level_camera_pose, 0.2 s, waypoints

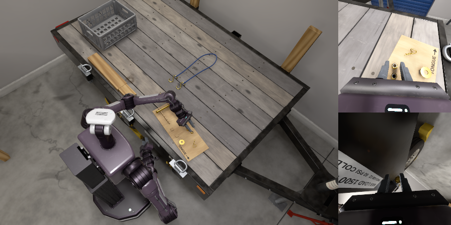R -116 1590 635, -17 42 89, -51 74 -44, 28. L 213 1446 675, 57 71 -42, -59 0 -81, 30. Base. Camera 2246, 3 88 48, 100 -4 0
R471898409483542589449574456028 L553861419557571458441500419030 B500500500

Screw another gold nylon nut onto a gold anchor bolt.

L554867417557570458441500419030
